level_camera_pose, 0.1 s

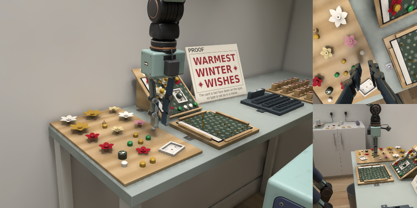R 22 304 740, 0 100 0, 86 0 52, 22. Base. Camera 363, 1 34 94, 100 -4 0
R506576435500600500586500552022 B500500500

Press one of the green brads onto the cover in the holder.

R503576433500600500597500525022
